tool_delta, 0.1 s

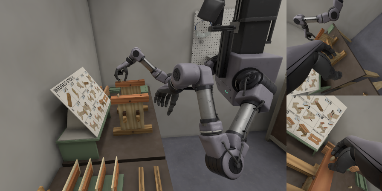R -180 338 1082, -10 99 -5, -99 -10 -6, 29, tips 15 24 124, 22 67 125, 5 68 125, -11 40 66, -27 38 59. L 90 342 616, -25 97 0, 13 3 -99, 57, tips 15 -11 124, 24 -82 126, 5 -82 126, -14 -83 121, -36 -83 109. Base. Camera 1416, -2 40 91, 100 5 0

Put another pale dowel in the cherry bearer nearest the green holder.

R500500480500500500503t500499500i500502500m500502500r500500500l500500500 L500500500500500500501t500500500i500500500m500500500r500500500l500501500 B500500500
